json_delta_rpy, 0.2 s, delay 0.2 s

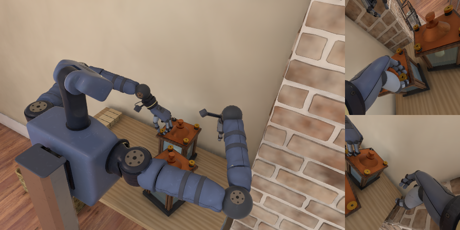R 476 -366 1204, 5 2 -100, 94 34 6, 37, tips 15 21 125, 23 72 125, 6 73 125, -10 40 66, -21 39 59. L 482 -76 1073, 1 -5 -100, -20 98 -5, 17, tips 16 -30 124, 23 -61 125, 6 -63 125, -10 -40 58, -21 -40 53. Base. Camera -450 -606 1994, 71 36 -61, 51 -86 7

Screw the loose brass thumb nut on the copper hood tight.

{"left": {"position": {"x": 0.9, "y": -0.2, "z": -0.7}, "rotation": {"roll": 0.3, "pitch": 0.2, "yaw": -19.2}, "grip": 0.03, "thumb": {"thumb_x": -2.0, "thumb_y": 8.0, "thumb_z": 4.0}, "index": {"index_x": 0.6, "index_y": -5.1, "index_z": 2.5}, "middle": {"middle_x": 0.2, "middle_y": -3.3, "middle_z": 2.3}, "ring": {"ring_x": -0.9, "ring_y": -0.7, "ring_z": -0.7}, "little": {"little_x": -0.4, "little_y": -1.0, "little_z": -1.3}}}
